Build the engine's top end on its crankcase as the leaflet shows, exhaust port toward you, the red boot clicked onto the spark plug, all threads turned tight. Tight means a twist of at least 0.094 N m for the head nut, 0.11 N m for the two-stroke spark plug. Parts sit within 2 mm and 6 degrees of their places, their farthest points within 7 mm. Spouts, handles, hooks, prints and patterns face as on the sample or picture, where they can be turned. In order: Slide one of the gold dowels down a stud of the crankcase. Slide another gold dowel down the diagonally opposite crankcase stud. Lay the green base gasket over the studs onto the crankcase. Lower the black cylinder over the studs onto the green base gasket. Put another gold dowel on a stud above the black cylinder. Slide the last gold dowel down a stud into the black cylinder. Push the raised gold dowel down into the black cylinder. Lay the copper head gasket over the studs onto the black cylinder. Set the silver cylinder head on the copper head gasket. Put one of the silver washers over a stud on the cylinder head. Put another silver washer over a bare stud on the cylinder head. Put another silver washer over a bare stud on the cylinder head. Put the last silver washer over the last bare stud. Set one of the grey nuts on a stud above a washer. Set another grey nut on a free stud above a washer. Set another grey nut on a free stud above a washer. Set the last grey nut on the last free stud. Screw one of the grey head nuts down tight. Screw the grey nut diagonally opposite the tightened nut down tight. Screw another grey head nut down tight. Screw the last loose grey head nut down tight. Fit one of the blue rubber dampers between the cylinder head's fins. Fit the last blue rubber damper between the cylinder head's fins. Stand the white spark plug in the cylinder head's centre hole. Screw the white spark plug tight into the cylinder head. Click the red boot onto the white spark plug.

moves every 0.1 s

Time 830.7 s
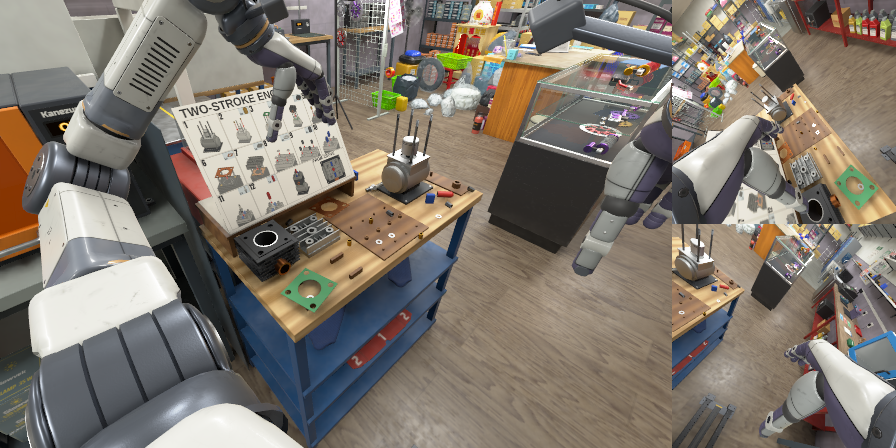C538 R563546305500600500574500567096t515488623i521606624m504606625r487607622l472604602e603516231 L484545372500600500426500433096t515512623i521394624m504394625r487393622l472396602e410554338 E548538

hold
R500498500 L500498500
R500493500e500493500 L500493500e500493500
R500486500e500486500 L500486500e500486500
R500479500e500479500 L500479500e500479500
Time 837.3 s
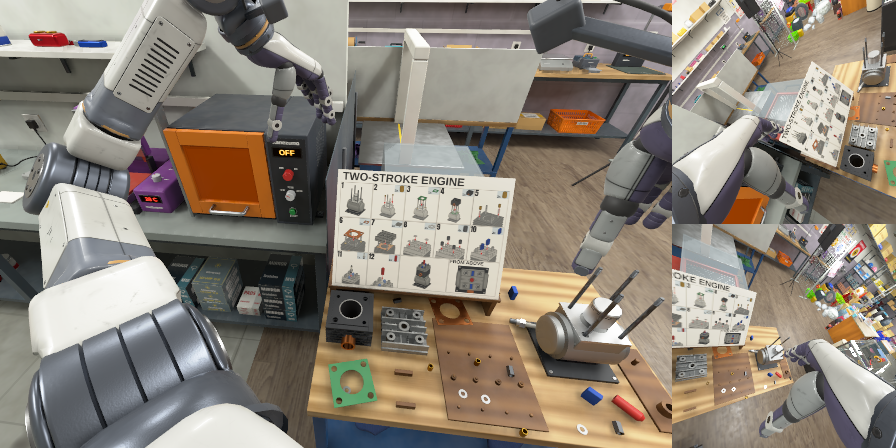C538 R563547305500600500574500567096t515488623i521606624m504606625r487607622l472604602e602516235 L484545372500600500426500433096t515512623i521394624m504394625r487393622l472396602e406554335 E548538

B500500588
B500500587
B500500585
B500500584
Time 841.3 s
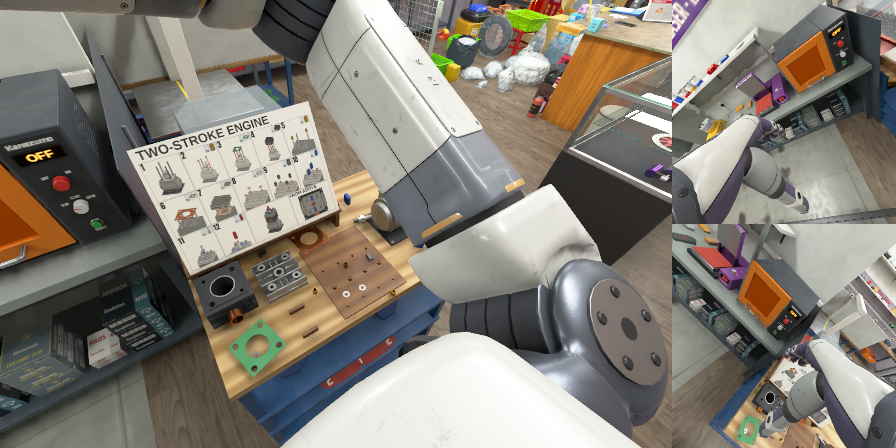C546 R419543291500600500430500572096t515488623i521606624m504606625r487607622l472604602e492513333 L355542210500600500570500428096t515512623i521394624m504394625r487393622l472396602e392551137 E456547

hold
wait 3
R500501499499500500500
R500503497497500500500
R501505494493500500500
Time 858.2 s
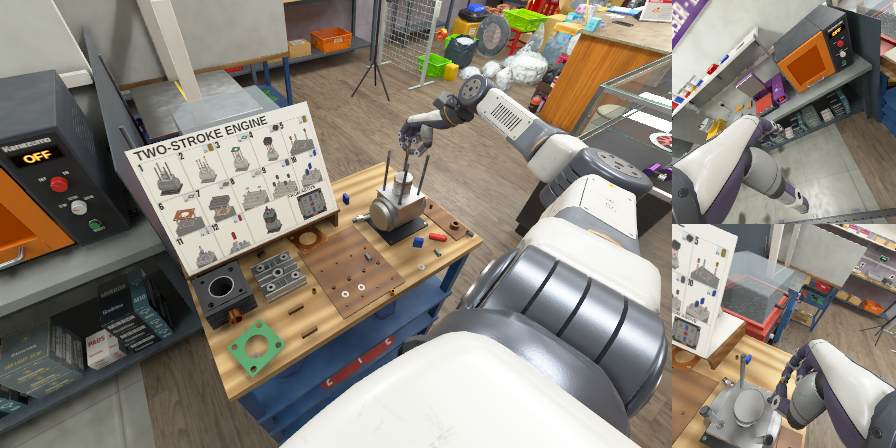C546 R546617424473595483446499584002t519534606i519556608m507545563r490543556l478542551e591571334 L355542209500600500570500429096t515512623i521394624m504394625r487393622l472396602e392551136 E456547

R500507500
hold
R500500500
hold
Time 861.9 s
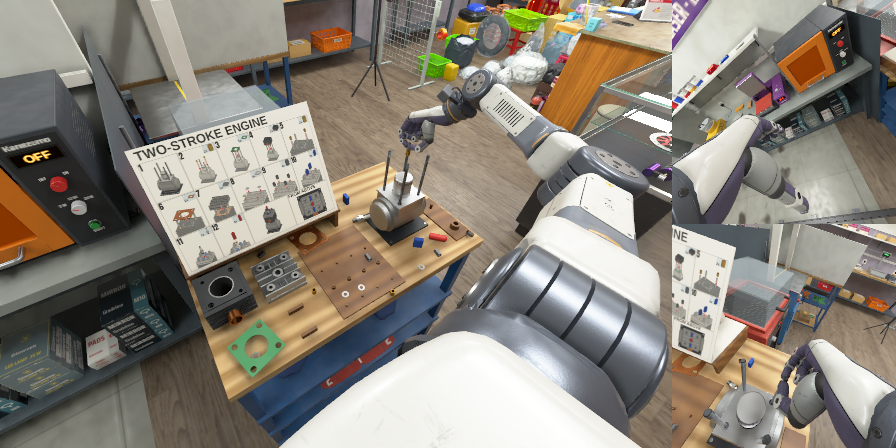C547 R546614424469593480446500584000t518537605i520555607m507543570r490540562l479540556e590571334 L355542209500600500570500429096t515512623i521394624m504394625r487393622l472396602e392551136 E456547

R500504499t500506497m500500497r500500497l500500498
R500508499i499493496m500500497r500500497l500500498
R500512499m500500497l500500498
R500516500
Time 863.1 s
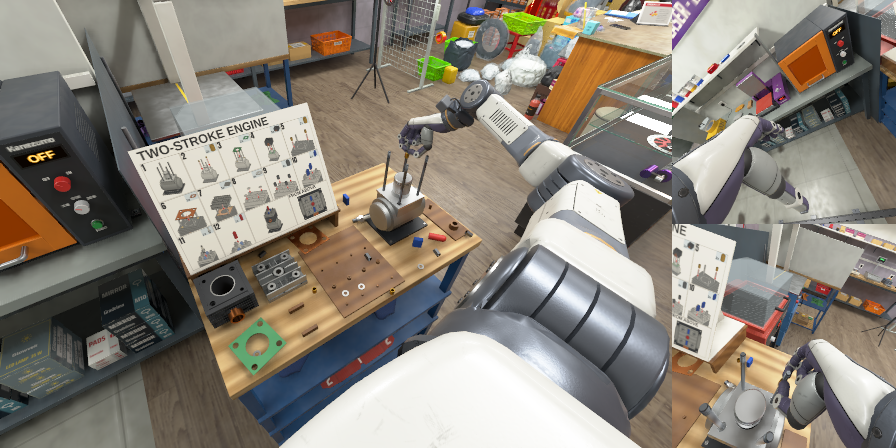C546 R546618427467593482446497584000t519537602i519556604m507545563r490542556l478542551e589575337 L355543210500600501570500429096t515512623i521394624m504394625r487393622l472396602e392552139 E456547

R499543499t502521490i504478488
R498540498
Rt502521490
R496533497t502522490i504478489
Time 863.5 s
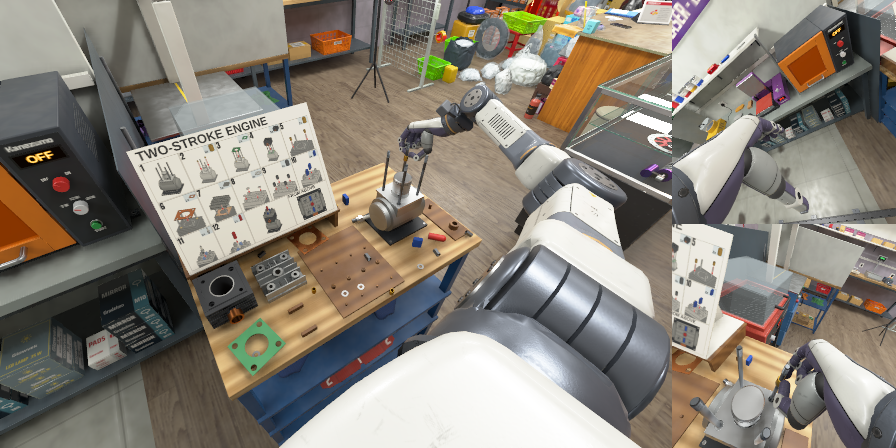C546 R547621427467593482446497584000t518537602i519556603m507545563r490542556l478542551e587577337 L355543210500600501570500429096t515512623i521394624m504394625r487393622l472396602e392551138 E456547

hold
Rt503522489i504478488
hold
R495536497
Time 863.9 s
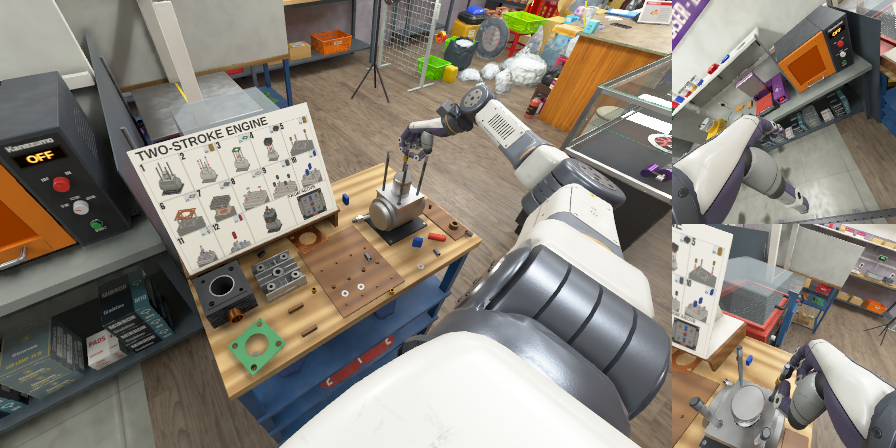C546 R547621427466593482446497584000t518537601i519556603m507545563r490542556l478542551e587577337 L355542210500600501570500429096t515512623i521394624m504394625r487393622l472396602e392551138 E456547

R495540497
R495545497
R495551497t504523489i505477488
R495557497t504524488i505476488
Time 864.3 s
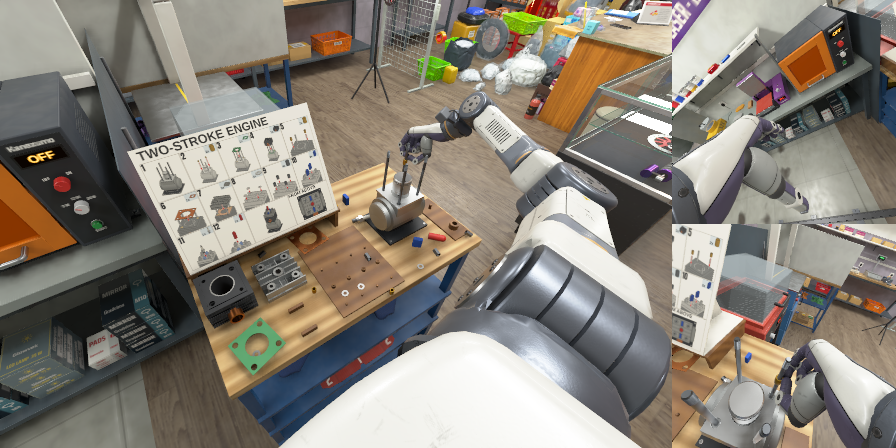C546 R548627427467593482446498584000t518541600i520553601m507545563r490542556l478542551e586579337 L355542210500600501570500429096t515512623i521394624m504394625r487393622l472396602e392551138 E456547

R492553496t504519491i504480492
R492534495t503519489l500500499
R494522492t503518489i504483489m500500499r500501499
R494524492t500497503i499505503m499499510r500498509l501497508
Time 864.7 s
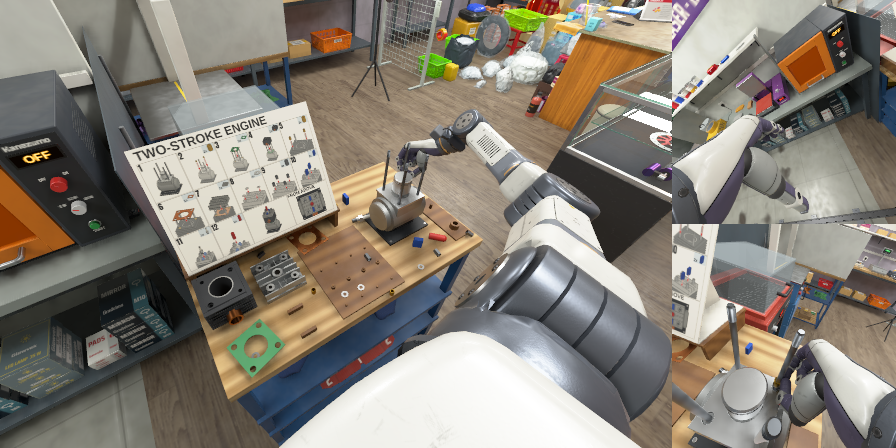C546 R547636426467593481446499584000t517542603i519552605m507545563r490543556l478542551e582584336 L355542209500600500570500429096t515512623i521394624m504394625r487393622l472396602e391551137 E456547

R494530493
R493531494m500499509
Ri499503504m500500504r500500503
R494521495t502501502i500499502m501500500r501500500l500501499
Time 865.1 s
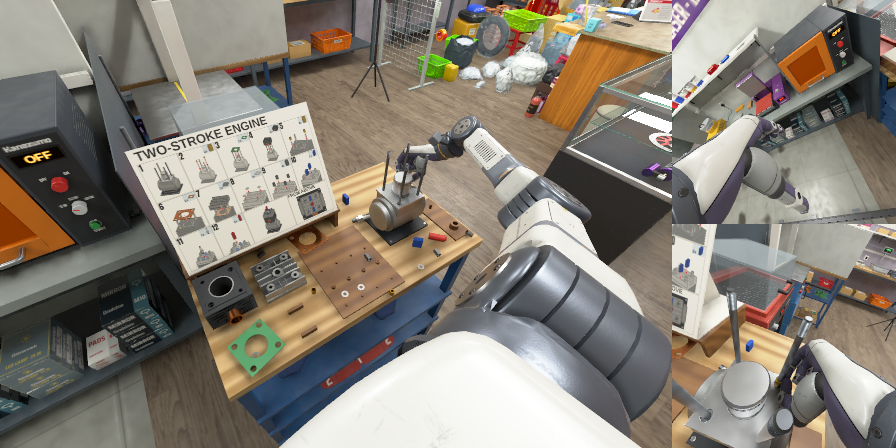C546 R547640426467592481446499584000t517542601i520554603m506543574r490540565l479539559e581586336 L355542209500600500570500429096t515512623i521394624m504394625r487393622l472396602e392551137 E456547

Rt502506499i500494499m500500497r500500497l500500498
Rt503511496i502490497l501500497
R499501502500500500500m500500497r500500497l501501497
Rm500500497r500500497
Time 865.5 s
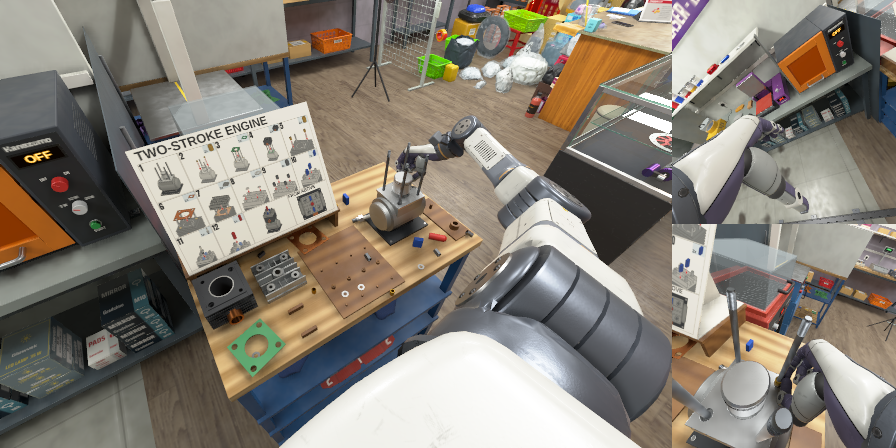C546 R547640426467592480446499584000t517542603i519553604m507543570r490540562l479540556e581586336 L355542209500600500570500429096t515512623i521394624m504394625r487393622l472396602e392551137 E456547

Rm500500497l500500498
Rt503512493i502489494m500500497r500500497l500500498
Rm500500497l500500498
R498506499t501495503i499503503m500500503r500500503l500499503
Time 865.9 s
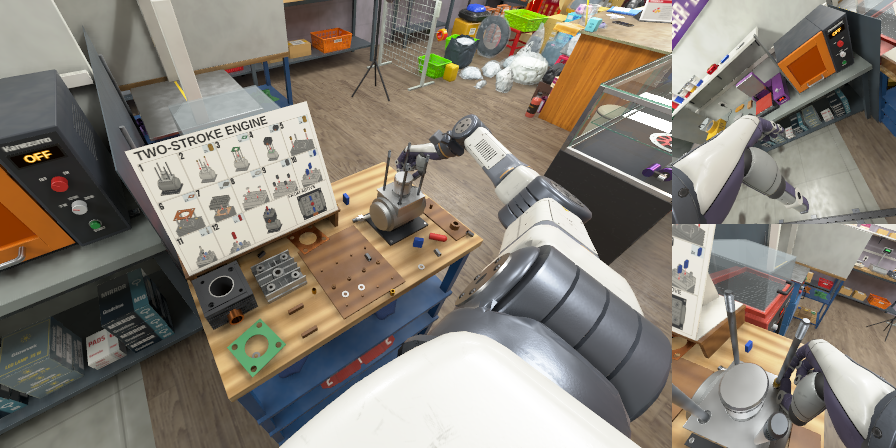C546 R547640426467592481446498584000t517542604i520553605m507543566r490540559l479540553e581586336 L355542209500600500570500429096t515512623i521394624m504394625r487393622l472396602e392551137 E456547

R497510497m500500506l500499503
R496515496499500499500i499504503m500500506
R496520494t500495504m499500505r500500502l500500502
R495523494499499498500t500493506i500501500m499500502r500500502
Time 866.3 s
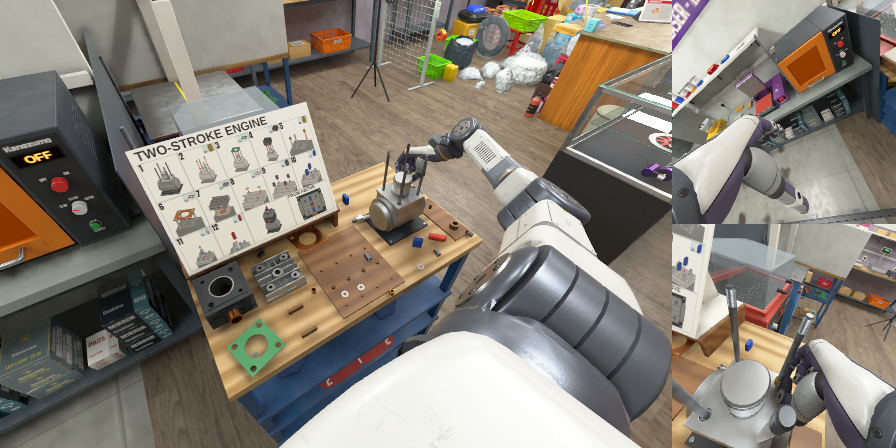C546 R547641426467593481447498585000t518543600i519557608m506543573r490540563l478539557e581587336 L355542209500600500570500429096t515512623i521394624m504394625r487393622l472396602e392551137 E456547

R494524494t500491508m500500501r500500502
R493524495t500489511r500500502l501500502
R493522495498499499500t500487513i500499500
Rt500486514
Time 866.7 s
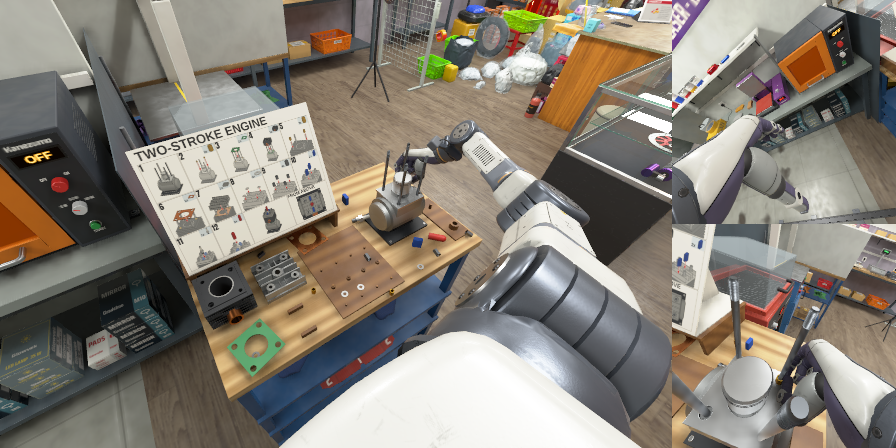C546 R547642426468593482447498584000t518544598i519557607m506543574r490540565l479539559e580588336 L355542209500600500570500429096t515512623i521394624m504394625r487393622l472396602e392551137 E456547

Rt500484515
Rt500483515i500499500
R494520495t501473514i499507500
R493517495t501470515i498510500
R493512494t502469513
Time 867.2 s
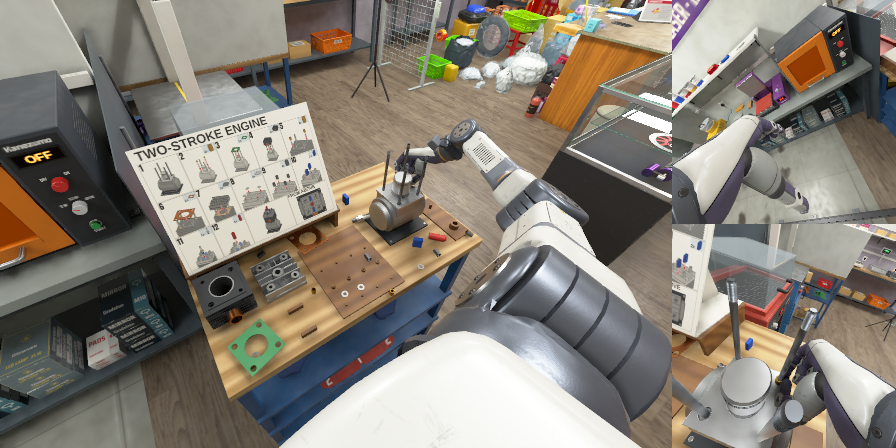C546 R547642426467593481446498584001t517537602i518563608m506543574r490540566l479539559e580587336 L355542209500600500570500429096t515512623i521394624m504394625r487393622l472396602e392551137 E456547

R492504493t502474511i500503500
R495495494t502486504
R498488497
R499482498t501498500
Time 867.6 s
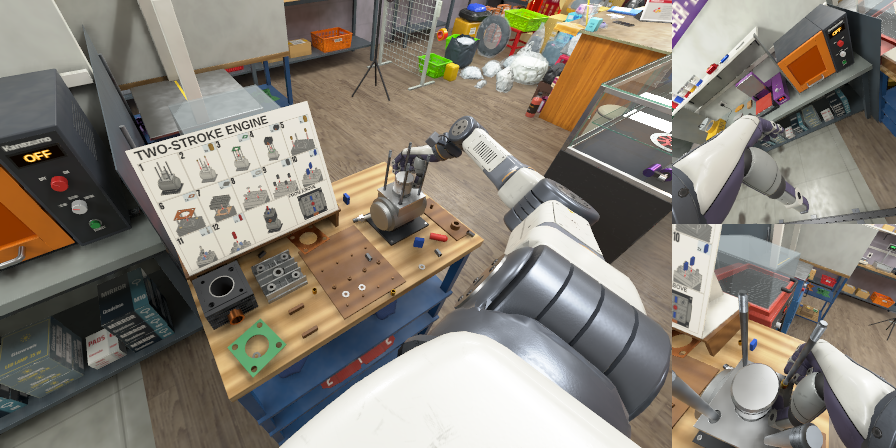C547 R546640423469593479445501584022t517517611i518566608m506543574r490540566l479539559e584586334 L355542209500600500570500429096t515512623i521394624m504394625r487393622l472396602e392551136 E456547

R499482499t502502499
R499487499t502505498
R499493500t502506497
Rt502507496
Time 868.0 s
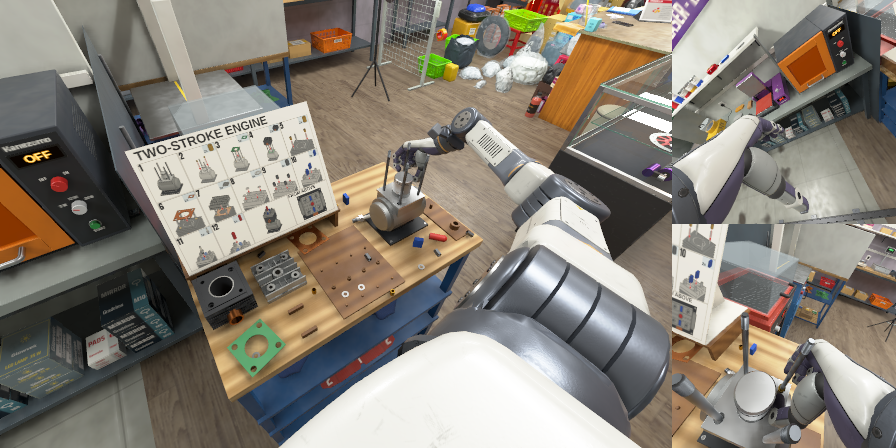C546 R546634424469593480446500584018t517521609i518566608m506543574r490540566l479539559e585583334 L355542209500600500570500429096t515512623i521394624m504394625r487393622l472396602e392551137 E456547

hold
hold
Rt500502500
Rt499502501
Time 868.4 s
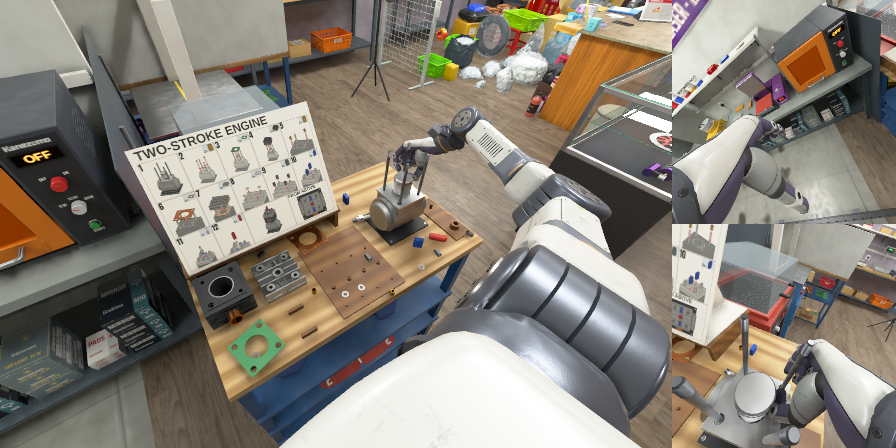C546 R545634424469593480446500584013t518526606i518566608m506543574r490540566l479539559e585583334 L355542209500600500570500429096t515512623i521394624m504394625r487393622l472396602e392551136 E456547

R500501500
Rt499501500
hold
R500501500
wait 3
R504497502
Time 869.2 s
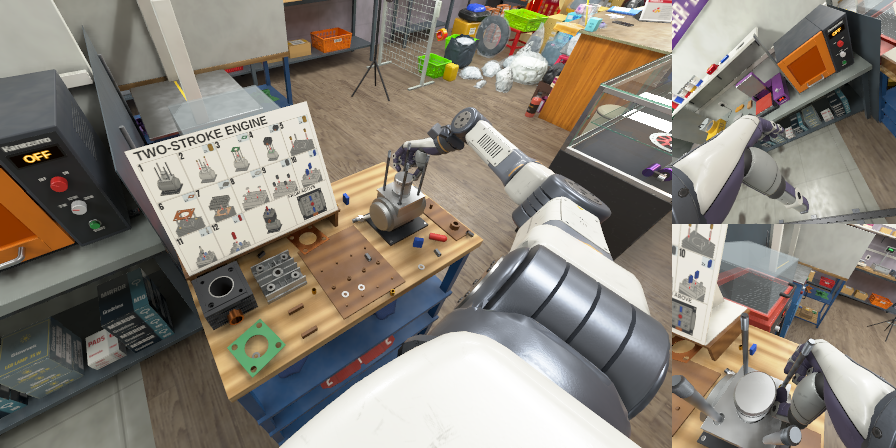C547 R546635423469593480446500584011t517528606i518566608m506543574r490540566l479539559e585583334 L355542209500600500570500429096t515512623i521394624m504394625r487393622l472396602e392551136 E456547

R509493505
R516486510
R520480513
R516473511
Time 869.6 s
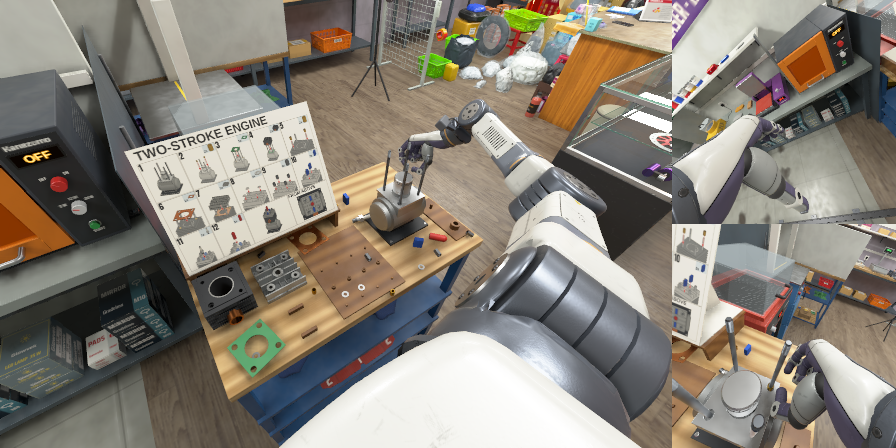C546 R551630427469593480446500584011t517528606i518566608m506543574r490540566l479539559e583581337 L355542209500600500570500429096t515512623i521394624m504394625r487393622l472396602e392551136 E456547

R508467506500501499500
R497459499501502498500e516478497
R487454492501502498500
R479458483501502498500e524482486
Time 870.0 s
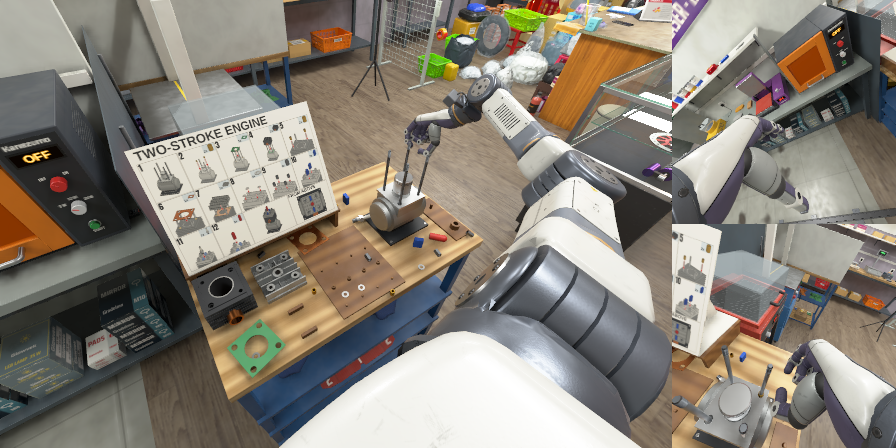C547 R551616427470594481447500585011t517528606i518566608m506543574r490540566l479539559e588573336 L355542209500600500570500429096t515512623i521394624m504394625r487393622l472396602e392551136 E456547

R474465478501502498500e520494484
R470476470501502498500e517509480
R466483463502503498500
R465494457502503498500
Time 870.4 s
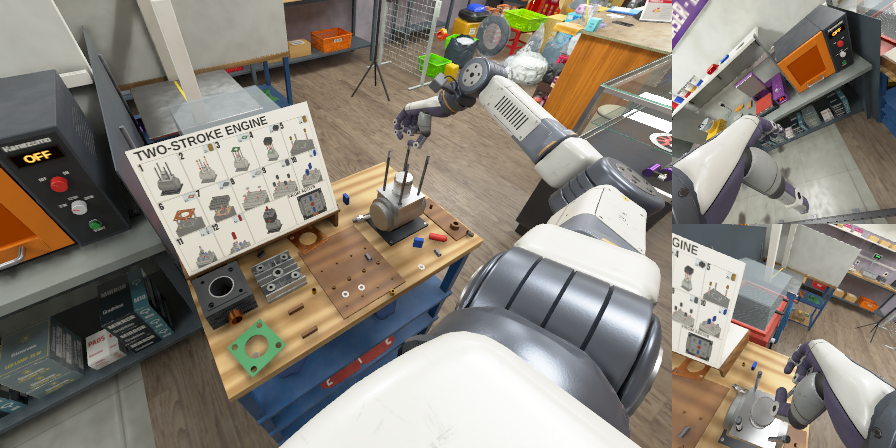C547 R540605417473595484450500587011t517528606i518566608m506543574r490540566l479539559e595575329 L355542209500600500570500429096t515512623i521394624m504394625r487393622l472396602e392551136 E456547

R464501455502504498500
R463511455501503498500
R463519455501503498500
R465527458500503498500
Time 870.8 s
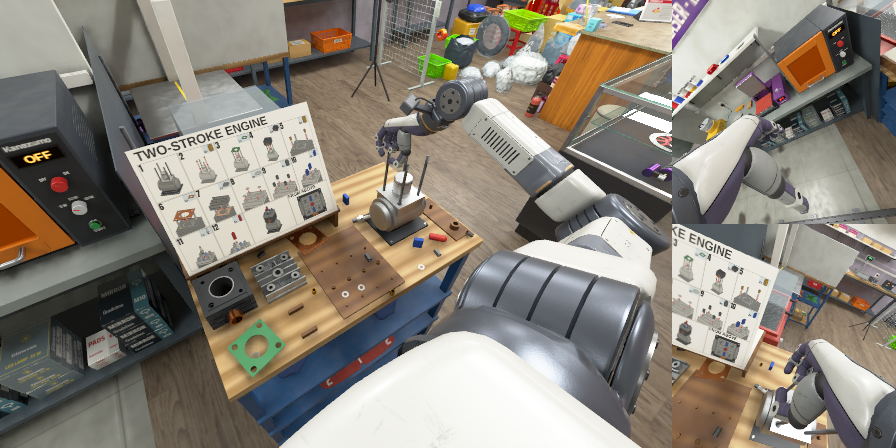C546 R528607402475596487454499589011t517528606i518566608m506543574r490540566l479539559e598584321 L355542209500600500570500429096t515512623i521394624m504394625r487393622l472396602e392551136 E456547

R467531460500503499500e504515484
R469534461500503499500e503513486
R470537461500503499500
R471537462500503499500
